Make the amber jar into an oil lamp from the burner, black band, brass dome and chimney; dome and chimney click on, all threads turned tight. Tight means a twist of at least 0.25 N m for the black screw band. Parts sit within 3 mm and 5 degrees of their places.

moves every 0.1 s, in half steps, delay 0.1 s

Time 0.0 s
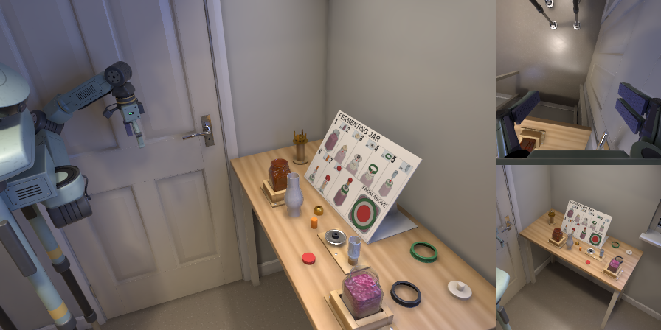C531 R391628522500600500451500587120e310606524

hold
B502498501
B508494502
B516489505
B524483507
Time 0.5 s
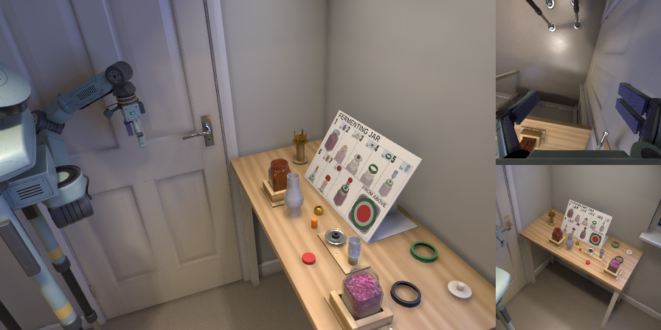C531 R393627522501600500451500587120e311606524

B531477510
B539471512
B545467514
B549464514
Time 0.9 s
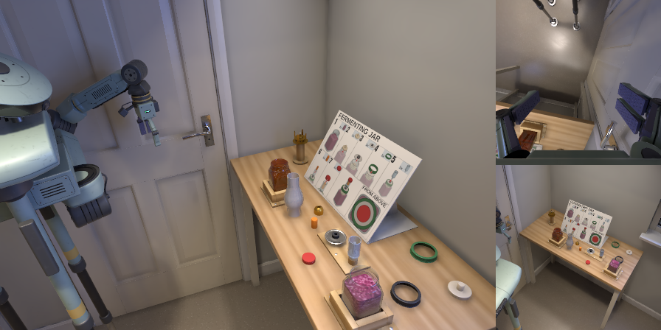C531 R407627523501600500448500585120e324607522

B554461516
B556460517
B558458518
B558458518
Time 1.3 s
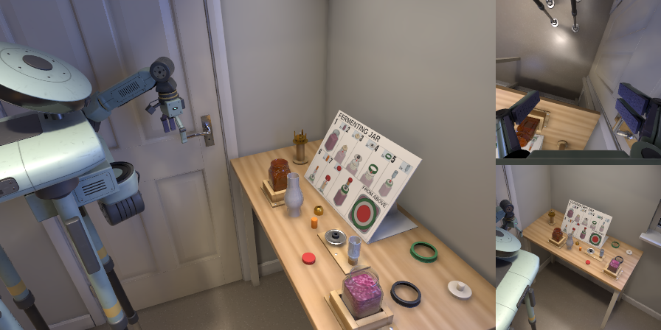C531 R430627525501600500444500583120e346607520

B556459517
B555460517
B551463516
B548466515
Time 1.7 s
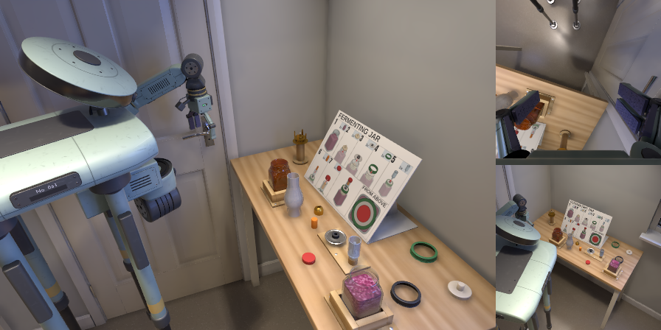C531 R454628528500600500440500580120e370606519

B542470512
B536474510
B528479509
B521484507
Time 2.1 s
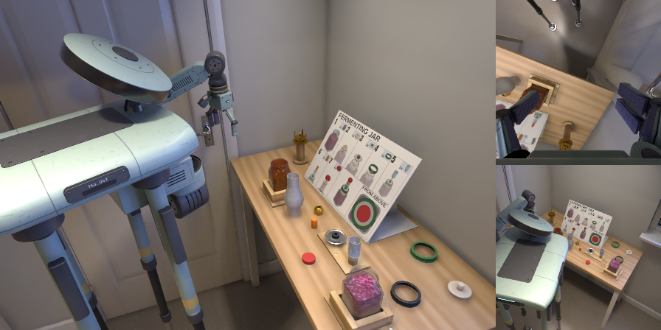C531 R471628531500600500437500578120e389606519

B513490504
hold
hold
R499500502500498500497 B500500500
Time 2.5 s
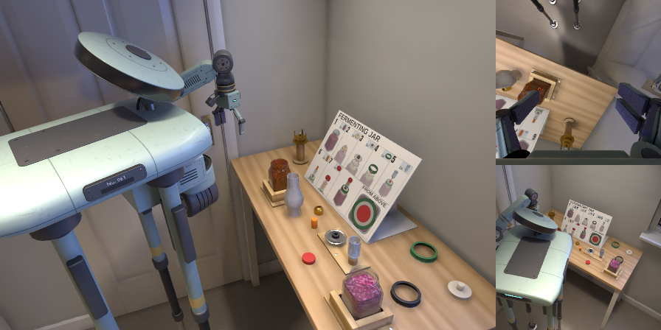C531 R476628532500600500437500577120e396606519

R518504510500492500500e516504516
R539510521500486500492e532506529
R559518535500478500500e550502539
R574522543500472500489e564500545
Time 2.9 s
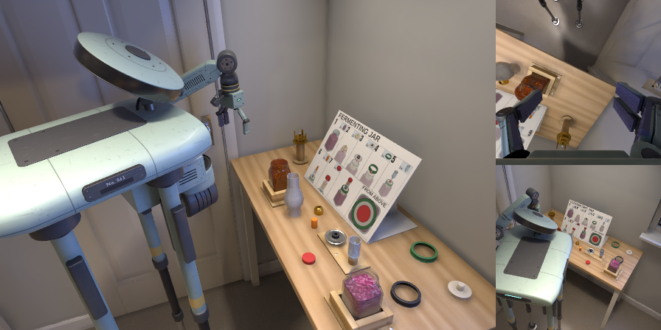C531 R480629535500600500431500572111e399607522

R587524550500466500500e574494543
R592524553503462499487
R594522556503458499500
R596520557503454499487
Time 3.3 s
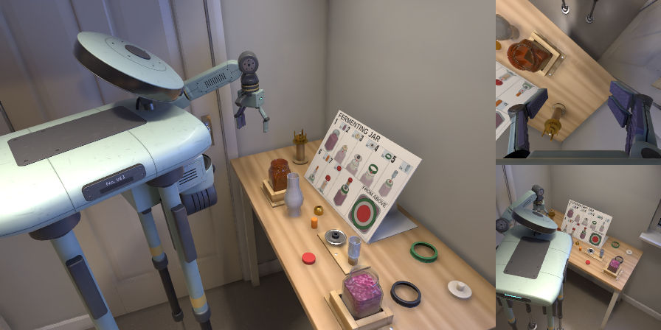C531 R498634546500600500415500553097e414606531

R598518558501452498500
R598518558501452498486
R594518556504454497500
R597520556504454497491
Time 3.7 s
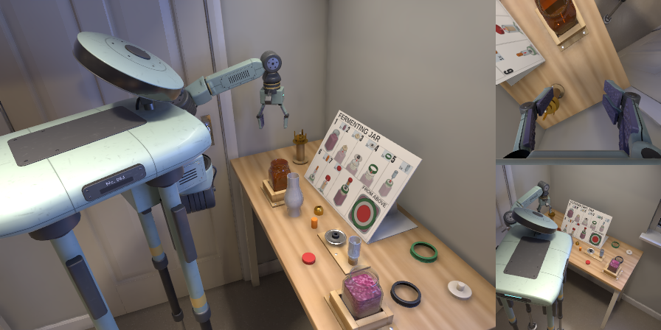C531 R519638558499600499402500522081e433603536

R594520554503456499500
R592520553503458499500
R579520543503462499500
R565520536502464496500
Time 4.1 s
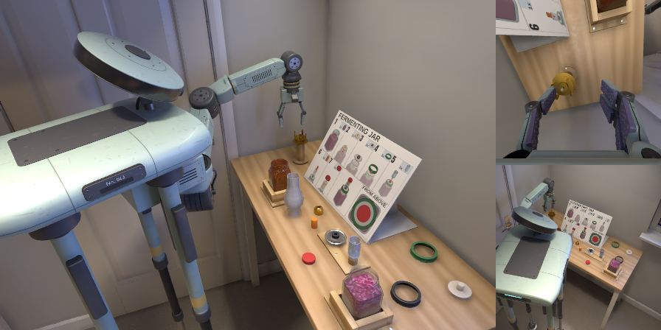C531 R538642569499600499400499491075e454604538

R543522526502470496500
R527520517503478499500
R512512507503488499500
R505504503
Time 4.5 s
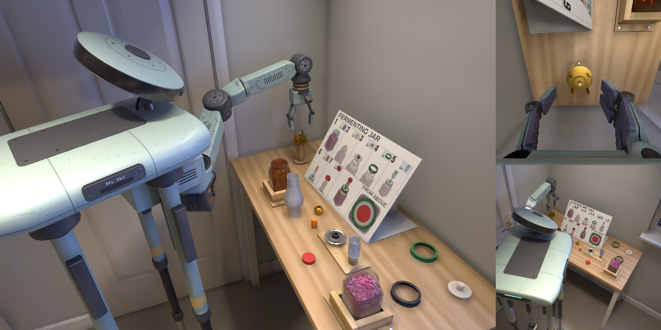C531 R546646573499600500404499472075e465607538

R499500502
hold
hold
R494516499500500500497e490500501
R490534497498500499493e483504506
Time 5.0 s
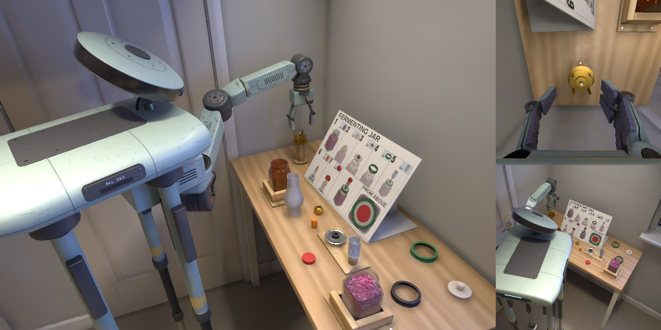C531 R546646573500600500404500471075e466607538

R489546499e480514512
R496546500500500500496
R498542499
R501534498
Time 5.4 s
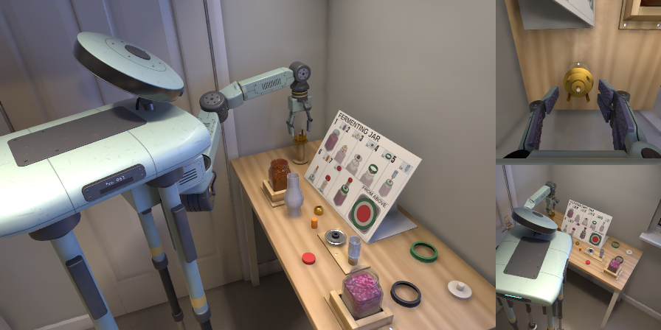C531 R544655573500600500404500471066e462609540

R500526500
R499518502500500500491
R499510502
R500504500500498500484
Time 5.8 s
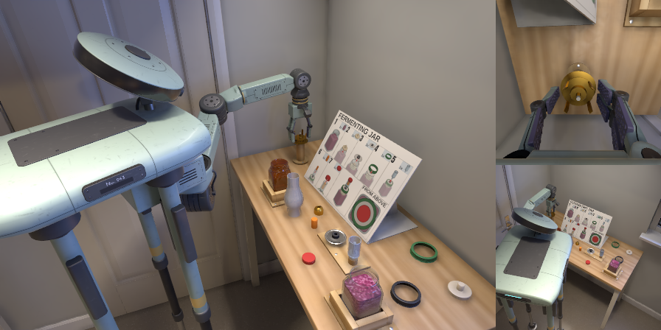C531 R544661573500600500404500471063e461611541

R500500500500500500500
hold
hold
hold
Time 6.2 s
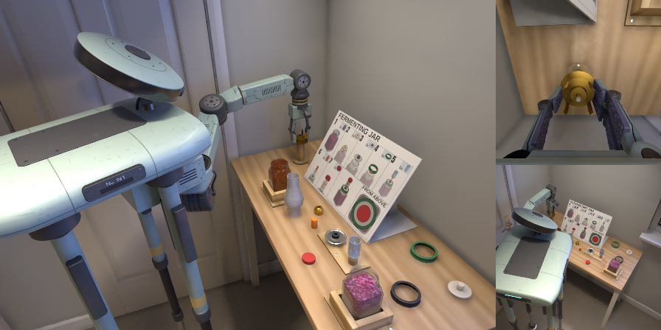C531 R544661573500600500404500471050e461612541

R501478498
R501452498
R500428500
R498418499
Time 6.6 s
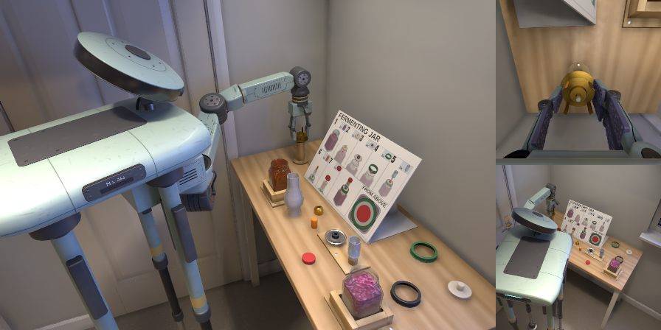C531 R545656573500600500404500471050e461610540

R500416500
R500420496
R494434485
R485446469
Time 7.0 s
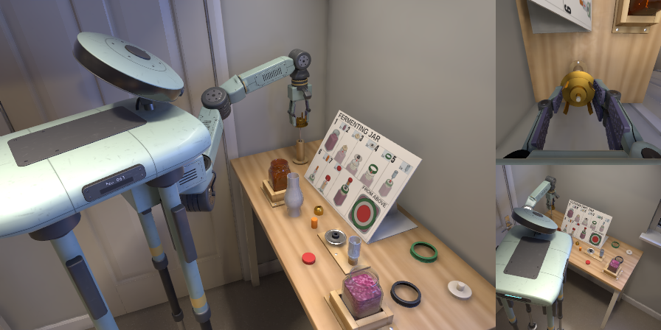C531 R544640573500600500404500471050e465603536

R474454444
R463456422e447480496
R457458408e440484497
R456464405497500501500e442484493
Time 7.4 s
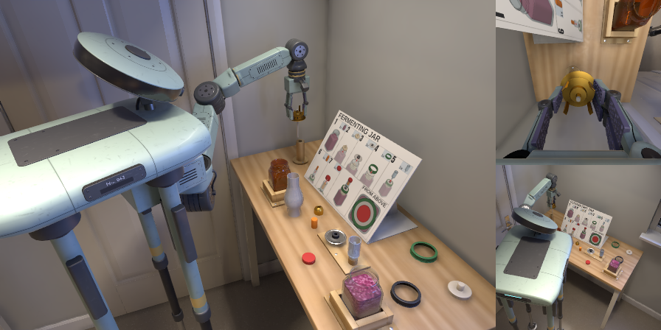C531 R539629562500600501404501471050e458598534

R455468402e450494500
R454472402e454498500
R453480399
R454490397
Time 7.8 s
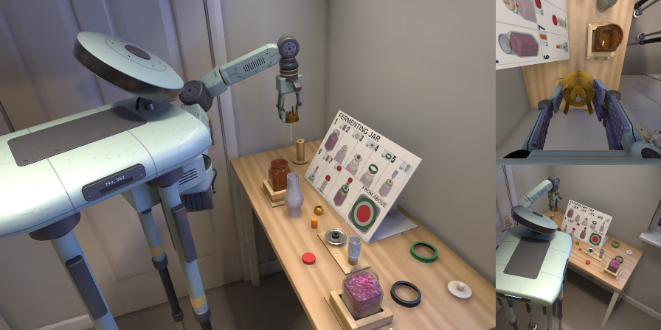C531 R530622542501600501404501471050e447596534

R457510399
R463534405e472526514
R472562423e479544525
R482580446
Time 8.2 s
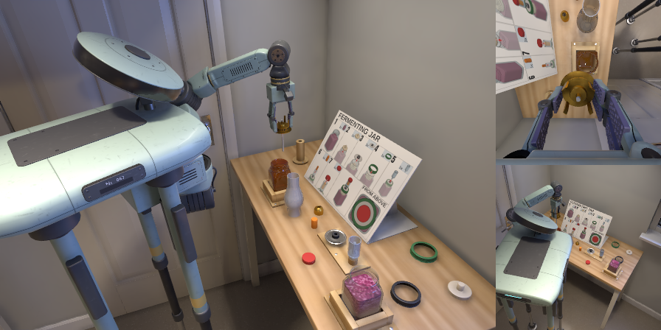C531 R521624521500600501404501471050e438596533

R489582471
R496574486
R499558497
R500540500
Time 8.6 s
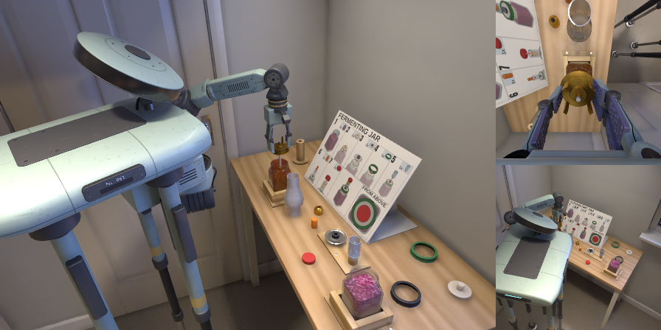C531 R518640513500600500404500471050e435603537

R500520500
hold
hold
hold
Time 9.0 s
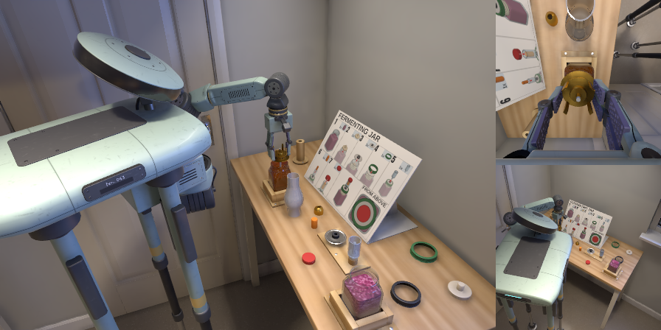C531 R518645513500600500404500471050e434606538

hold
R496508503
R494516506
R494520506
R496518503
R500516500
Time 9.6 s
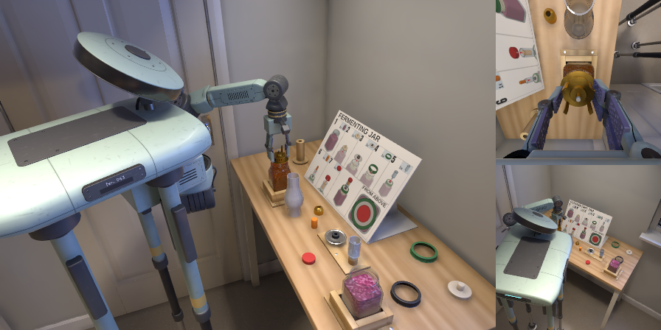C531 R518648514500600500404500471050e433607538

R500514500
R500510500
R500508500
hold
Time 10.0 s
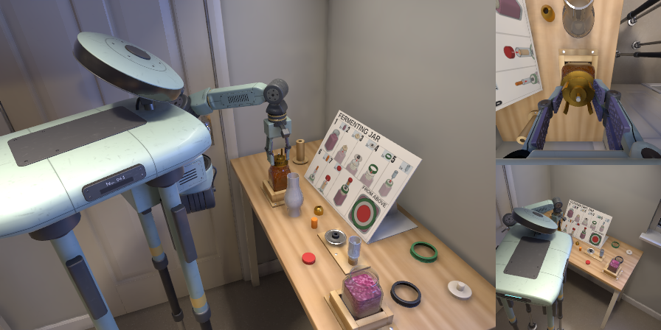C531 R517651514500600500404500471050e433609539

hold
R500502500500500500513
R500500500
hold
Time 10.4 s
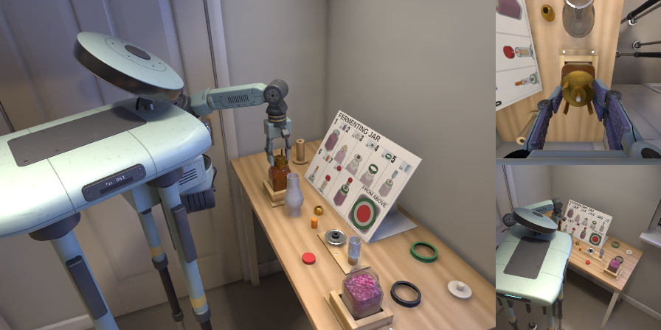C531 R518651514500600500404500471053e433609539

hold
hold
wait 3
R500478500
R501456498
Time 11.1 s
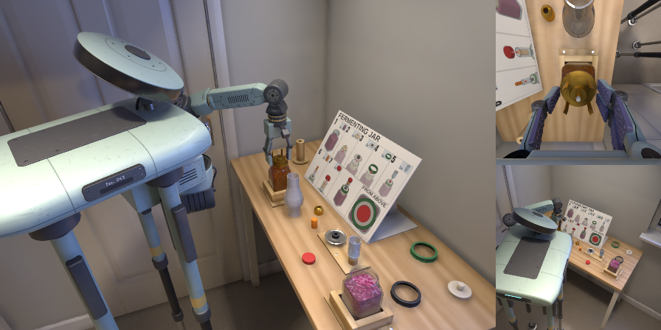C531 R518651514500600500404500471063e433609539

R508442489500494500500
R516446475500488500503
R533460448500482500500e548464488
R549476424500476500505e575476496
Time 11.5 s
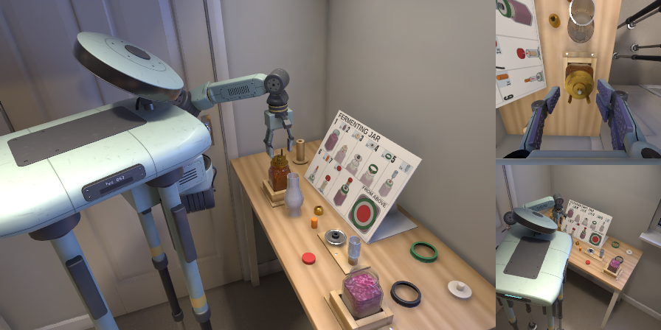C531 R519641512500600500405500467063e436603537

R560494407500472500500e601496503
R562506404500470500503e612510504
R563514402500466500500e614512496
R563516402500464500503e609504485
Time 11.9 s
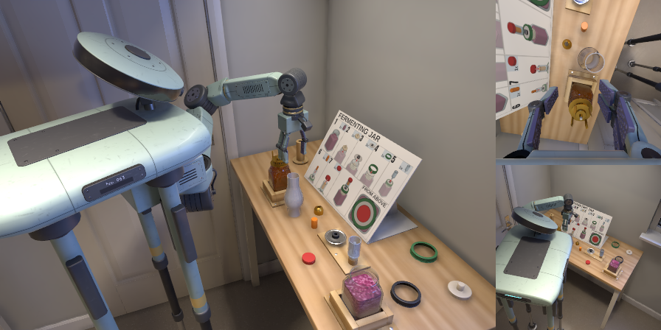C531 R531638494500600500414500450071e455601537

R562520404498460499500e608508477
R563522402499458497503e608508470
R562524404499458497500e607512463
R563522402501456498503e605512455
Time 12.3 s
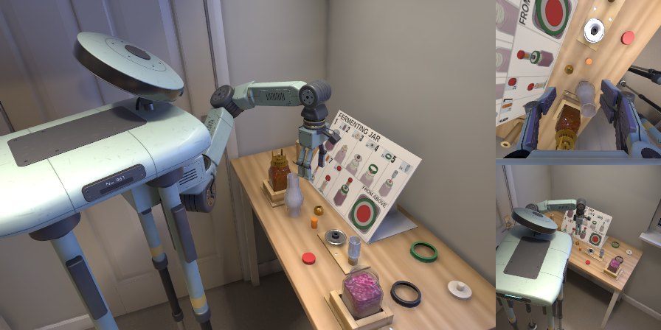C531 R544642474499600500431500428077e478602532

R563524402498454499500e606522449
R560524403498454499504e592510441
R561526401499452497500e589512433
R561526401501452498504e586516426
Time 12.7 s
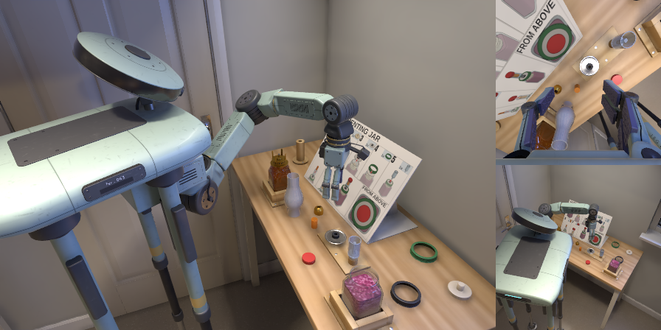C531 R556647453499600500457499410083e500605521

R557532404499454497500e575514425
R557538404499454497503
R555542405499456497500e564518421
R552546405499458497500e566538422
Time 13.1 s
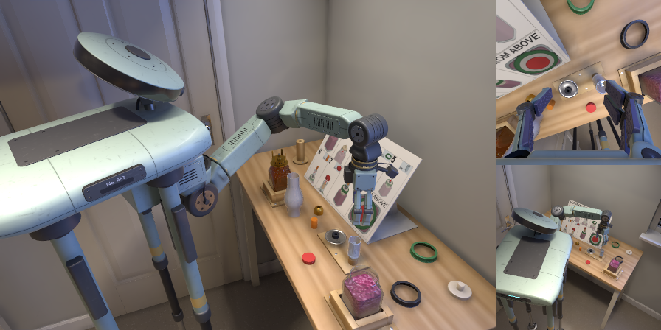C531 R568653433499600500490500401090e516607504

R552552405499458497500e559538418
R551554407498460499500
R550554409498462499500
R549552415499466497500
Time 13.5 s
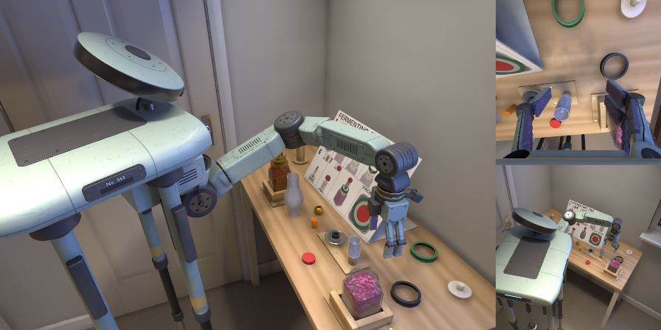C531 R579663412499600500520500402090e529613486

R543550426499470497500
R535544441499474497500
R524536461499476497500
R515530476499480497500
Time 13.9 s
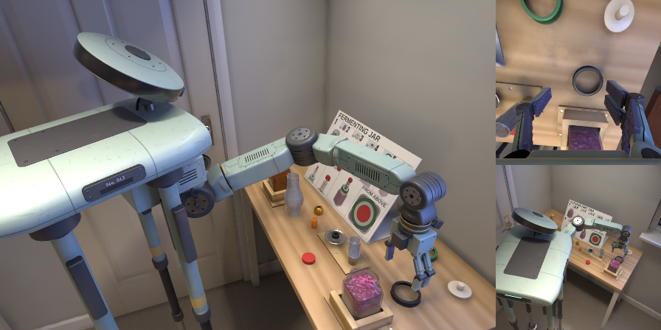C531 R587673396499600500541500409090e535618469

R509516491
R504506497
R500500500500500500500
hold
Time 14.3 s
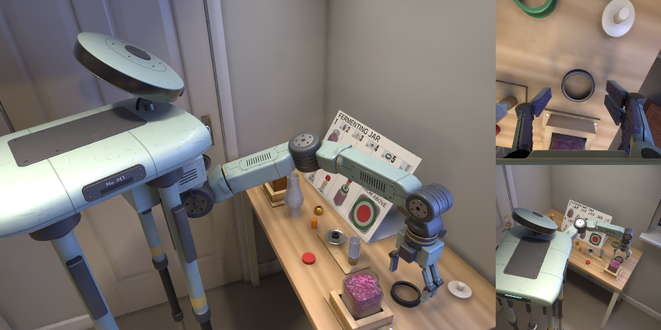C531 R589677393500600500549500413090e536620466

hold
R496516500500500500497
R492532498500500500494
R494542499
R498536499
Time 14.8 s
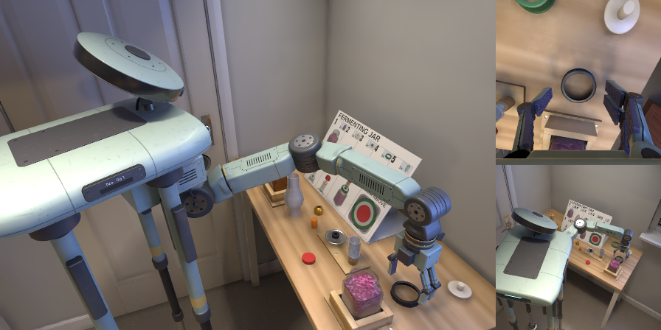C531 R588681393500600500549500413085e536622466

R500528500
R500518500500500500491
R500510500500498500500
R500504500500498500479
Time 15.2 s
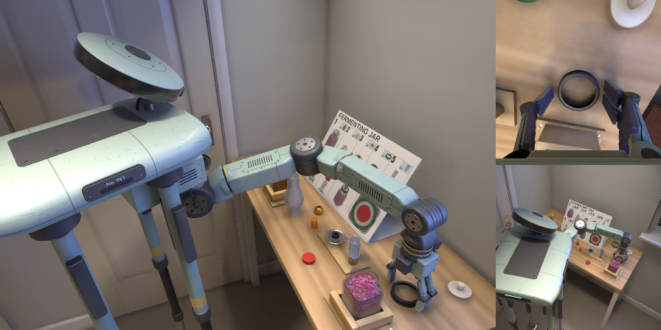C531 R588687393500600500549500413081e537624467

hold
hold
R500500500500502500500
hold
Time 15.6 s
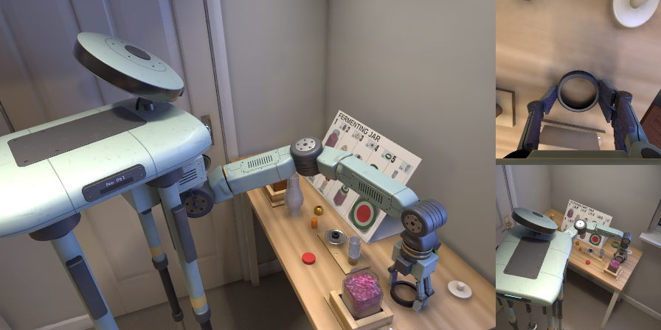C531 R588687393500600500550500413070e537625467

hold
R500480500500498500500
R500456504500496500500
R496430523500490500500
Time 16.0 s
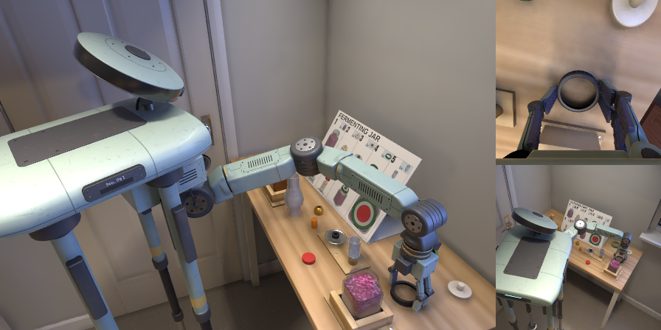C531 R588686393500600500549500413070e537624467

R493420546500482500500
R489418569500476500500
R484424583499472502500
R477434592499468502500
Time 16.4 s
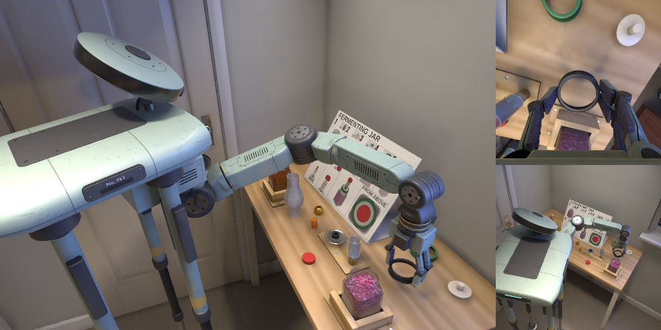C531 R587671401501600500559500419070e533616474

R469442595501466503500e460466581
R459448596502462501500e461486588
R451454594502460501500e456492588
R446460594501458503500
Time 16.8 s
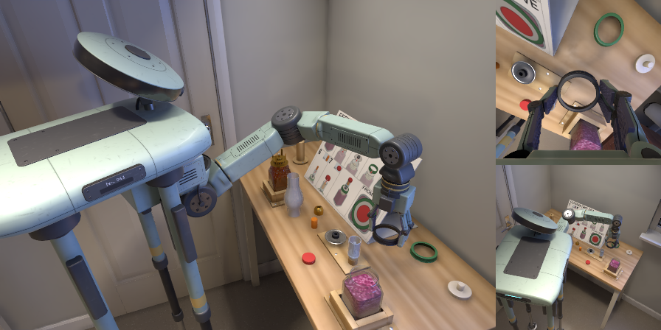C531 R580658421501600500577499436070e525609491

R442462594501456503500e441488582
R440464593501456503500e442500580
R438468592499454502500e434496578
R436468592499452502500e422484571
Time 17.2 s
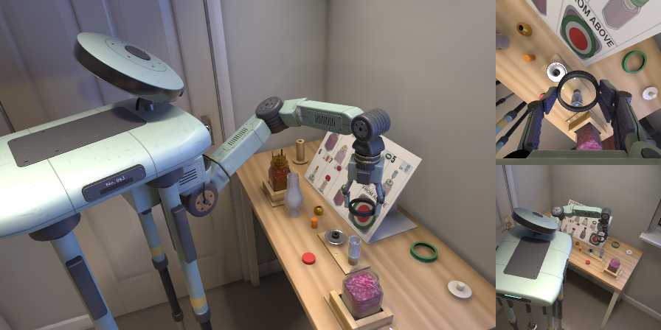C531 R569649440501600500593499463070e513607509

R434470591501452503500e414480565
R434472591501452503500e410482560
R435474594501452503500e403484556
R435476594501452503500e401488551
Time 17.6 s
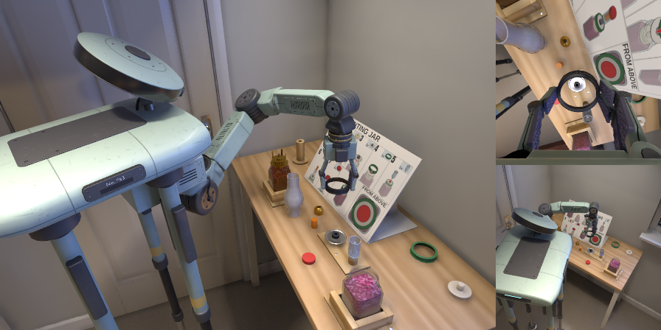C531 R555643459501600500600499496070e495603524

R435478594501454503500e398492544
R435480594500454500500e396496539
R435482594500456500500e396502532
R436486595501458503500e390494522
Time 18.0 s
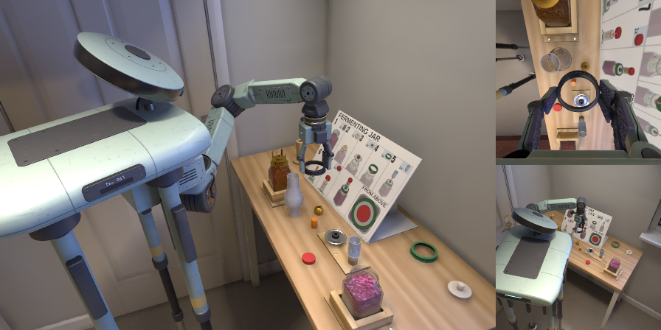C531 R541638479501600500595499530070e473602533

R435488597501460503500e388494514
R435492597499462502500
R439496590500466500500
R448502581502470501500
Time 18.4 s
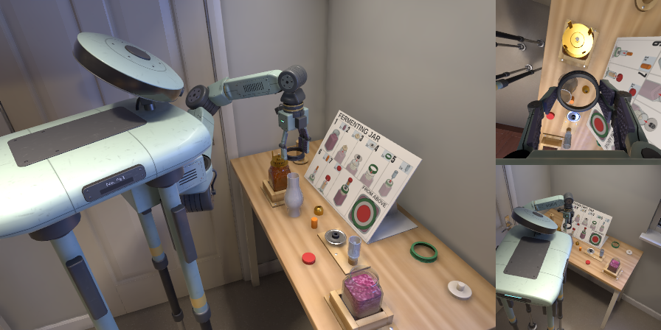C531 R528636499500600500583500556070e450602537

R456508567502472501500
R470516545499476502500e460514503
R482520529500480500500e473514503
R493514512502488501500
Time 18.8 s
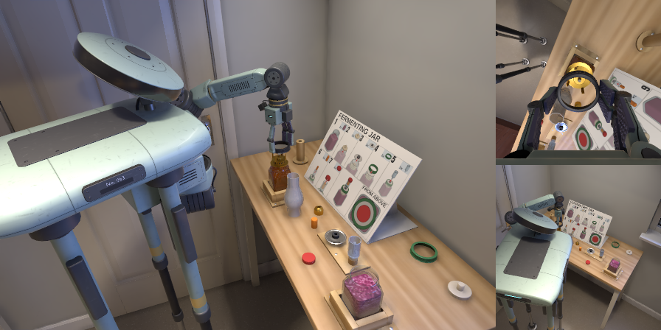C531 R518637513500600499570500572070e436604537

hold
hold
hold
hold
